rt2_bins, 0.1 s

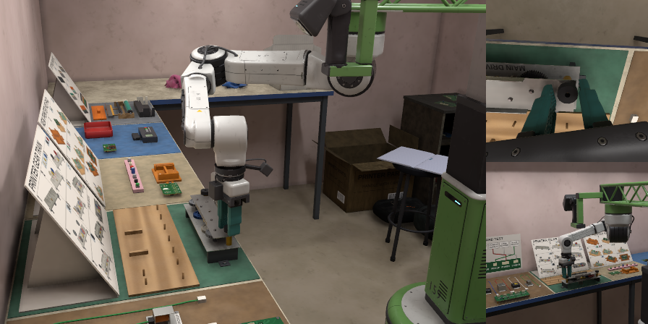R 665 187 83, 0 0 -100, -38 93 0, 33. Base. Camera 806 1259 626, -15 -93 -34, -99 15 2

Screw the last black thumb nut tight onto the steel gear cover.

0 128 128 128 128 128 172 166 128 128 128
